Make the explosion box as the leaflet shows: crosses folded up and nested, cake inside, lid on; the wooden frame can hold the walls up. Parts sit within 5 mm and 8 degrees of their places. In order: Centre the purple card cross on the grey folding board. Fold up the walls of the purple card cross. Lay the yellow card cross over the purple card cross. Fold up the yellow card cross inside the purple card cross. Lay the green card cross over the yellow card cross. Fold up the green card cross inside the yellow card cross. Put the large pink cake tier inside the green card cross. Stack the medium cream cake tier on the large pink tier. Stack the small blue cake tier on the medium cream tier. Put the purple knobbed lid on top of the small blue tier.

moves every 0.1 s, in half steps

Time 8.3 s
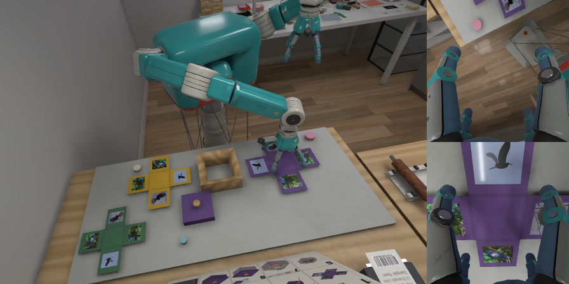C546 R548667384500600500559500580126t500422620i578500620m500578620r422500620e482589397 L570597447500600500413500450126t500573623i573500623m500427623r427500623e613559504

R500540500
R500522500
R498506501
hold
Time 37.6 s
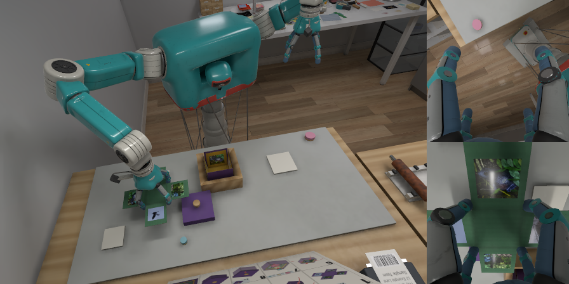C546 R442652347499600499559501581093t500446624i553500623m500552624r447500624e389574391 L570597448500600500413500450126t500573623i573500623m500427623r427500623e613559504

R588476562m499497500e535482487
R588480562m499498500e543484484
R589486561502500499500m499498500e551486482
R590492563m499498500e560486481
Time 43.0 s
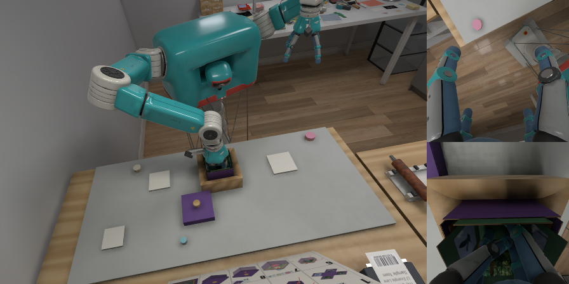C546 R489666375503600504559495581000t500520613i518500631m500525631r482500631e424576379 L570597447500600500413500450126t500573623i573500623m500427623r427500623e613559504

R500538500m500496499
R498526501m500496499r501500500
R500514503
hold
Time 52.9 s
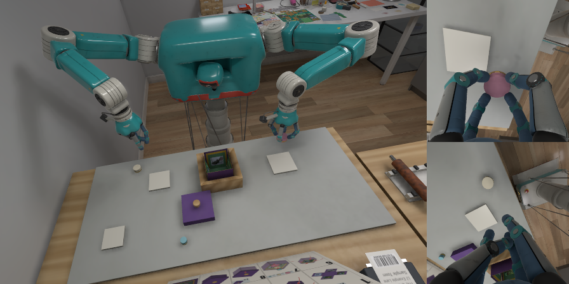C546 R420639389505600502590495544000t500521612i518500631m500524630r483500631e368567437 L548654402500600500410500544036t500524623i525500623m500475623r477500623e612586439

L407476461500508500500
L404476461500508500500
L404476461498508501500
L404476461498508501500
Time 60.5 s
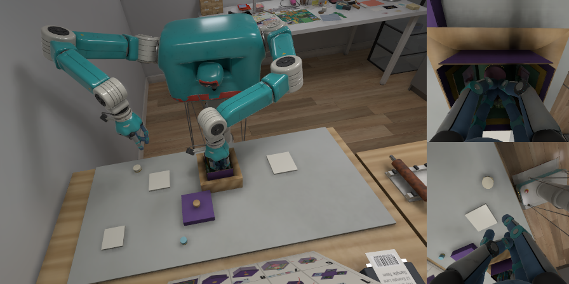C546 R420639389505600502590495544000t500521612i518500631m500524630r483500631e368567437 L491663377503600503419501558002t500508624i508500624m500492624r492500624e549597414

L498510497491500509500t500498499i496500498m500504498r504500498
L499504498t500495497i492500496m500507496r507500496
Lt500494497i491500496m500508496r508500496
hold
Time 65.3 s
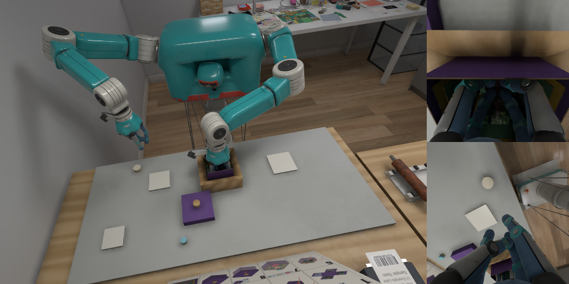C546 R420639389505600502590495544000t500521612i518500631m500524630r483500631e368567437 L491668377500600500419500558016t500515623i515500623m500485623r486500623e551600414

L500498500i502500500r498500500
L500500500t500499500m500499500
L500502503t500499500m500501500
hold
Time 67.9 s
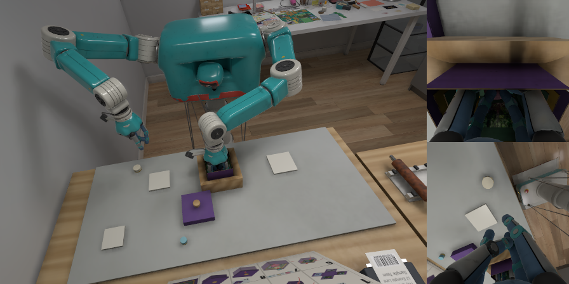C546 R420639389505600502590495544000t500521612i518500631m500524630r483500631e368567437 L489668377500600500419500558009t500511623i512500624m500488624r488500624e549601414

L498490504503500500500t500495500m500506500r506500500
L495494506507500502500t500495500m500506500r506500500
L493496508508500504500t500495500m500506500r506500500
L493498508511500505500t500498499i497500499m500504498r504500498
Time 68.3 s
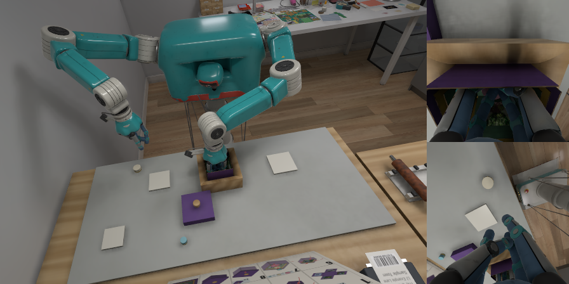C546 R420639389505600502590495544000t500521612i518500631m500524630r483500631e368567437 L488667378499600504419497558000t500506624i512500623m500493624r491500625e549601414

L493498508511500505500t500496498i493500498m500507496r508500496
L495498506507500502500i493500498m500507496
Lt500496498
hold
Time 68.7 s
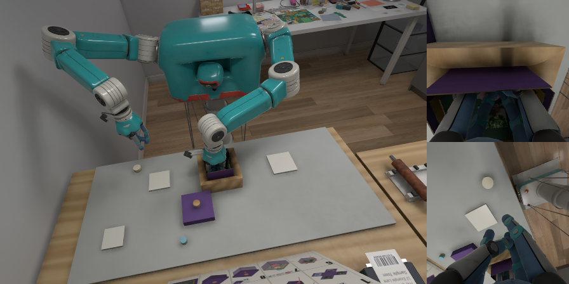C546 R420639389505600502590495544000t500521612i518500631m500524630r483500631e368567437 L487667379497600509419492558000t500506623i509500623m500494624r492500624e548602414

L500496503
Lm500499500
hold
Lm500499500
Lm500499500
Lm500499500
Lm500499500
L500498503m500499500
Lm500499500
Lm500499500
Lm500499500
Lm500499500
Lm500499500
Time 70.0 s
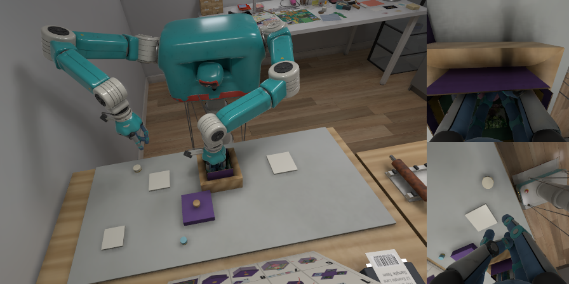C546 R420639389505600502590495544000t500521612i518500631m500524630r483500631e368567437 L487667379497600509419492558004t500506623i509500623m500489625r493500624e548602414

Lm500499500
Lm500495500
L501496502m500493500
L503494500m500493499
Lm500493499
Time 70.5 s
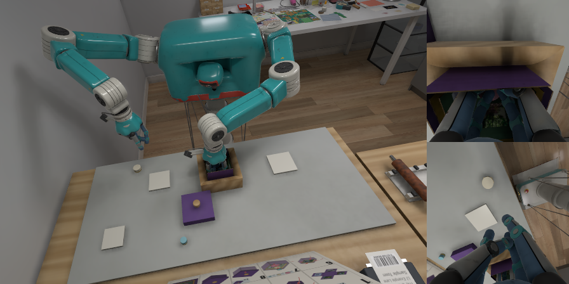C546 R420639389505600502590495544000t500521612i518500631m500524630r483500631e368567437 L487666379497600509419492558010t500506623i509500623m500483624r493500624e548602414

Lm500493499
Lm500491500
Lm500490500
Lm500489500
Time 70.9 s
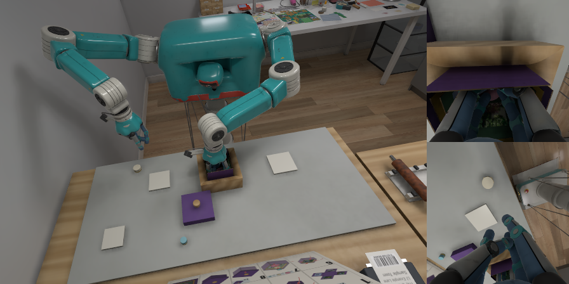C546 R420639389505600502590495544000t500521612i518500631m500524630r483500631e368567437 L487666379497600509419492558019t500506623i509500623m500474624r493500624e548602414

L500496503m500489500
Lm500495499
Lm500487500
Lm500487500
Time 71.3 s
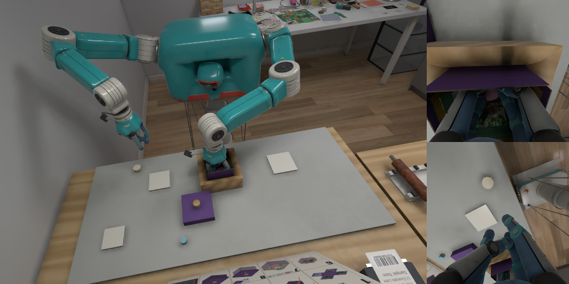C546 R420639389505600502590495544000t500521612i518500631m500524630r483500631e368567437 L487666379497600509419492558030t500506623i509500623m500463623r493500624e548602414

Lm500487500
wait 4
Lm500499500
hold
hold
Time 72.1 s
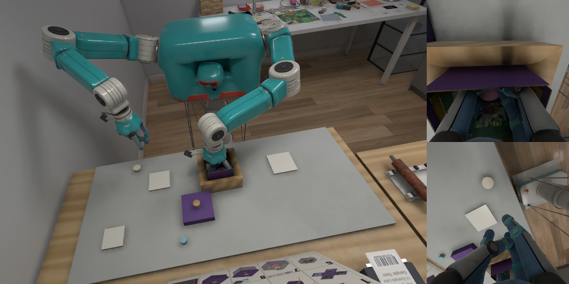C546 R420639389505600502590495544000t500521612i518500631m500524630r483500631e368567437 L487666379497600509419492558040t500506623i509500623m500453623r493500624e548602414

L502498503505506496500
L504500505511510492500
L503502508513512491500
L503502508511512492500
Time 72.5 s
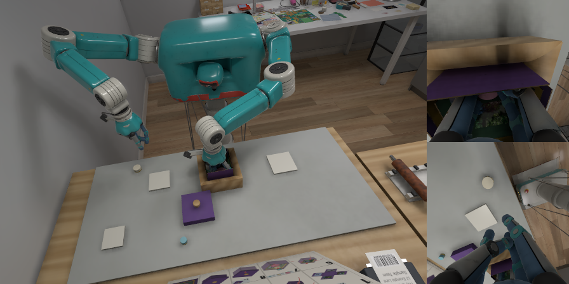C546 R420639389505600502590495544000t500521612i518500631m500524630r483500631e368567437 L488667380502599516422492562040t500506623i509500623m500452623r493500624e544603415

L504502505
L502504503m500499499
L501502502498498507500
L498500501495496514500m500497499
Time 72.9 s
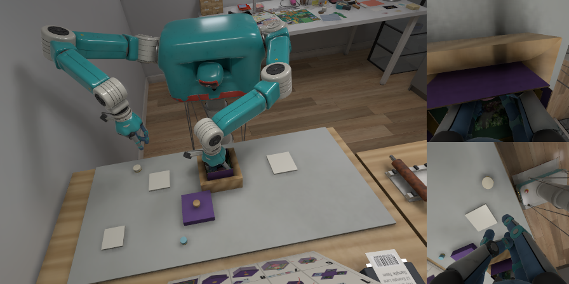C546 R420639389505600502590495544000t500521612i518500631m500524630r483500631e368567437 L488667380503598518424491564039t500506623i509500623m500453623r493500624e543603415

L497498500493494520500m500496500
L496494501492494523500m500495500
L496492501494498522500m500496501
L496492501496500518500m500499501
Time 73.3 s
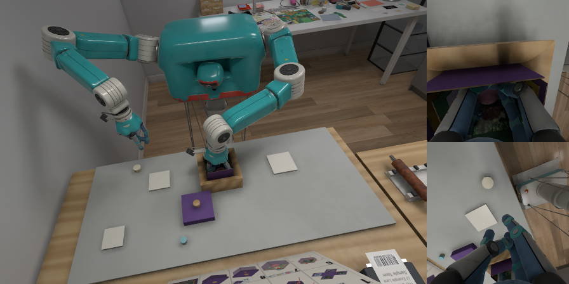C546 R420639389505600502590495544000t500521612i518500631m500524630r483500631e368567437 L487667380487598512424482562043t500506623i509500623m500449623r493500624e553604414

L497494502497500512500m500502500
L498496501499500508500m500505500
L498496501m500503500
hold
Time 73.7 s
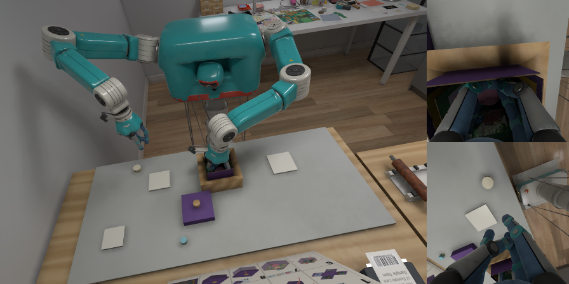C546 R420639389505600502590495544000t500521612i518500631m500524630r483500631e368567437 L486667380481598511425478563041t500506623i509500623m500452623r493500624e556605414

hold
hold
L501492502498500497500
L502486499497498492500
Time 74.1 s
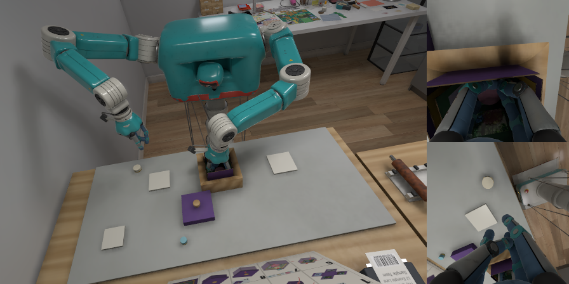C546 R420639389505600502590495544000t500521612i518500631m500524630r483500631e368567437 L486666380481598510425479563041t500506623i509500623m500452623r493500624e556604414

L503476498496496488500
L503466498494494485500
L503458498491494484500
L503452498491494484500
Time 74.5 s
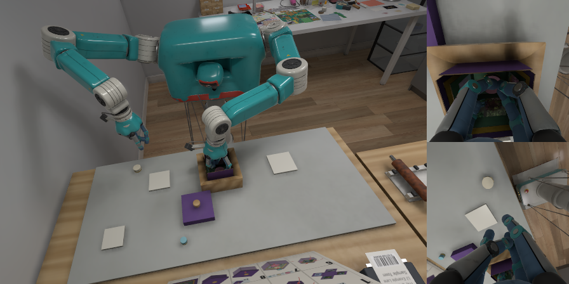C546 R420639389505600502590495544000t500521612i518500631m500524630r483500631e368567437 L487660379491599505421490560041t500506623i509500623m500452623r493500624e553598414

L505452496492496486500
L503458498495496489500
L502470499495498494500
L501480502498500497500
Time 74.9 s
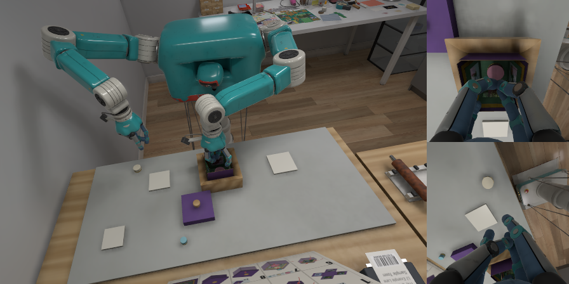C546 R420639389505600502590495544000t500521612i518500631m500524630r483500631e368567437 L488652378499600501419499559041t500506623i509500623m500452623r493500624e550592414

L501488502499500498500
hold
hold
hold
Lm500514500r493500500
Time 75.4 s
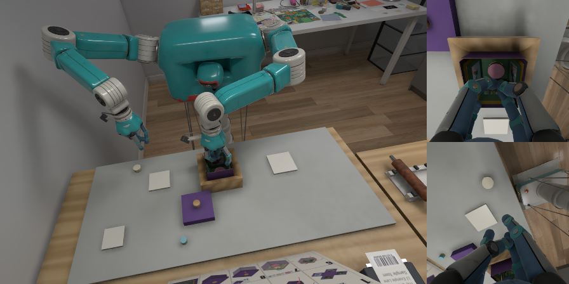C546 R420639389505600502590495544000t500521612i518500631m500524630r483500631e368567437 L488650378500600500419500558040t500506623i509500623m500452623r493500624e550591414

Lm500507503
Lm500507503r493500500
Lm500507502r493500499
Lm500507502r493500499
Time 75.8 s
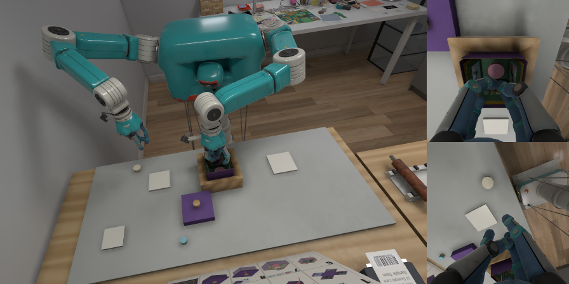C546 R420639389505600502590495544000t500521612i518500631m500524630r483500631e368567437 L488651378500600500419500559030t500505623i509500623m500462626r485500623e550591414

Lm500508501r493500499
Lm500509501r491500500
Lm500510500r490500501
Lm500511499r489500501
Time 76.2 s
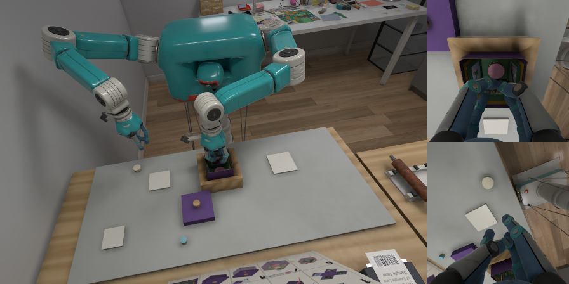C546 R420639389505600502590495544000t500521612i518500631m500524630r483500631e368567437 L488651378500600500419500559020t500505623i509500623m500472627r475500623e550591414

Lm500512499r489500501
Lm500512498r489500500
Lm500512498r489500500
L500498500m500512497r489500500
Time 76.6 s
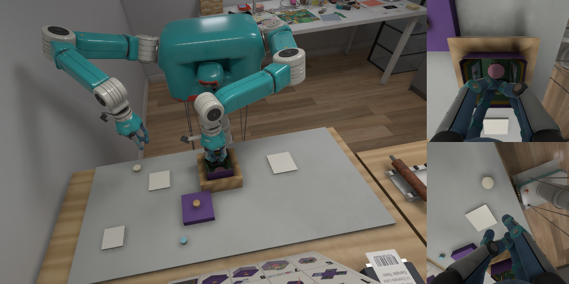C546 R420639389505600502590495544000t500521612i518500631m500524630r483500631e368567437 L488651378500600500419500559007t500505623i509500623m500485625r463500624e550591414

L500502497496500498500r489500499
L501508494493498498500m500505498
L501516494490498497500
L501526492486498495500r498500500
